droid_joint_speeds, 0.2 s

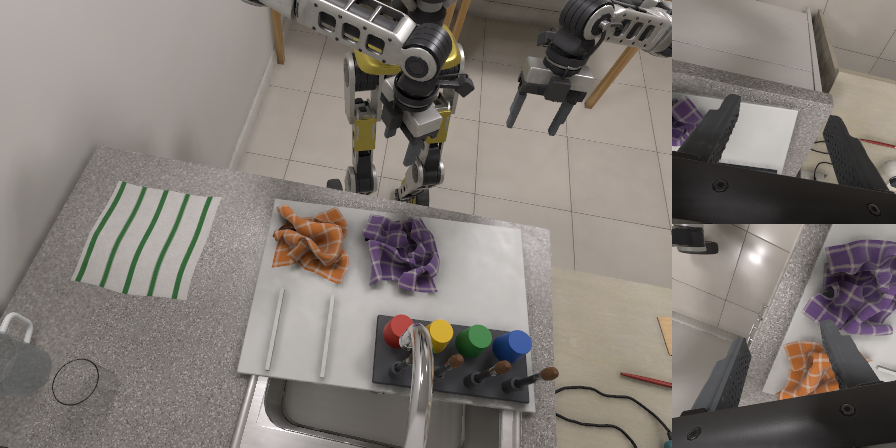R joints 125 36 -114 97 -63 85 -54, 445 -165 372, 0 -1 -100, 95 30 0, 60. L joints 86 38 -66 117 84 -102 55, 415 111 354, 25 -10 -96, 35 94 0, 72. Torso joints 445. Base. Camera 914 -376 1011, -45 10 -89, 15 99 3

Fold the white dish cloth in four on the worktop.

[0.03, 0.03, 0.00, 0.06, 0.00, 0.00, 0.03, 0.45, 0.01, 0.00, 0.01, 0.04, 0.01, -0.01, 0.04, 0.35, 0.000, 0.010, 0.000, -0.17]
